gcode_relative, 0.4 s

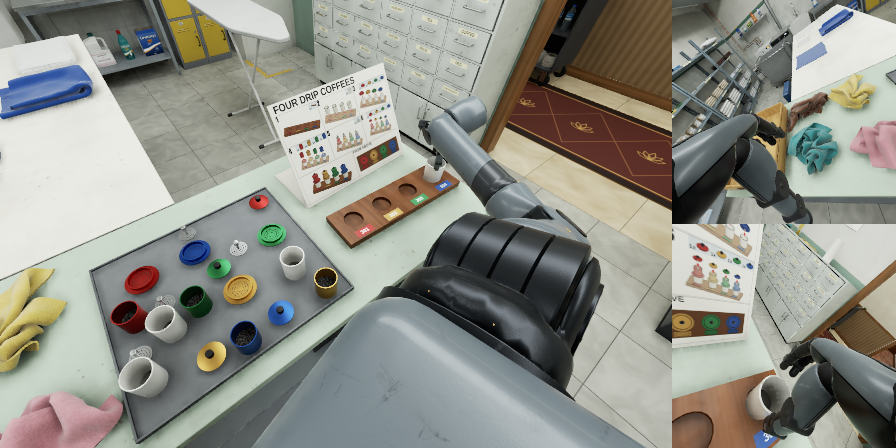R 300 -816 104, 1 1 -100, 36 -93 0, 68, tips 16 4 123, 27 89 125, 6 89 125, -13 40 66. L 429 465 364, 0 0 -100, -98 -19 0, 96, tips 17 13 122, 29 -106 123, 6 -107 125, -18 -107 121. Base. Head -52 50. Camera 97 -61 659, 39 -50 -77, -79 -62 0

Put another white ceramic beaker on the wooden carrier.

T1 G91 G1 X16.8 Y74.4 Z25.5 A-0.5 B0.3 C11.1 S69.9
T1 M100 (ring) 0.3 -0.7 1.6
